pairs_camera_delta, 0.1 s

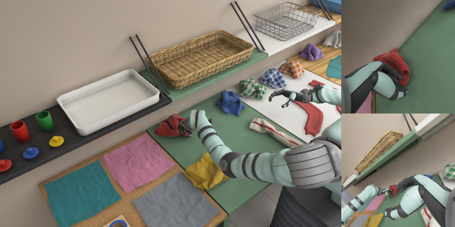R 464 -50 1297, -80 52 -30, -58 -51 64, 54, tips 13 6 104, 18 73 105, 4 73 105. L 75 102 1433, 4 76 65, 58 52 -63, 23, tips 13 -22 104, 18 -57 105, 3 -58 105. Base. Camera 1028, -4 -76 -65

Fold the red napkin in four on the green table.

R: grip=+1 thumb thumb_x=+0 thumb_y=+0 thumb_z=+0 index index_x=+0 index_y=+0 index_z=+0 middle middle_x=+0 middle_y=+0 middle_z=+0 | L: position x=-3 y=+0 z=+6 rotation rx=-0.1 ry=+0.0 rz=+0.0 grip=+1 thumb thumb_x=+0 thumb_y=+1 thumb_z=+0 index index_x=+0 index_y=+0 index_z=+0 middle middle_x=+0 middle_y=+0 middle_z=+0 | base forward=+0 left=+0 turn_left=+0.0
